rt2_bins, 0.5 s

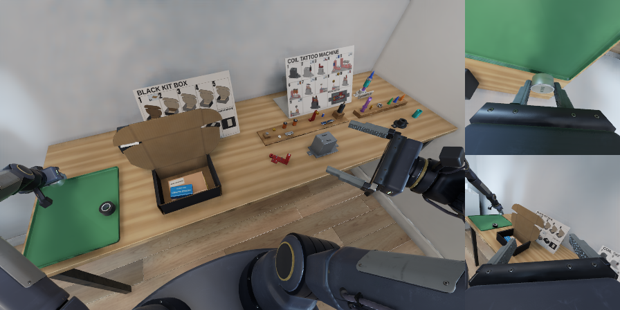R 230 -363 404, 84 53 -12, 53 -74 40, 110. L 667 464 77, 56 10 -82, -20 98 -2, 46. Base. Camera 43 -26 746, 58 -22 -78, -35 -93 0

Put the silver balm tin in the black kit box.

0 128 128 128 128 128 128 0 78 48 148 120 133 105 170 128 128 128
